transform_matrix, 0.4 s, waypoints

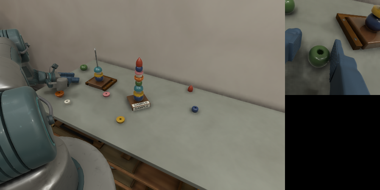R 605 488 802, 83 -40 -39, -43 -90 0, 54. Base. Camera -17 -240 1352, 73 32 -60, 42 -90 4
matrix: 0.353 -0.432 0.830 0.605 -0.170 -0.902 -0.397 0.488 0.920 -0.001 -0.392 0.802; gripper: 0.054
base: 0.000 0.000 0.000

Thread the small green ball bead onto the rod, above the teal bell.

matrix: 0.354 -0.431 0.830 0.605 -0.170 -0.903 -0.396 0.488 0.920 -0.001 -0.392 0.801; gripper: 0.014
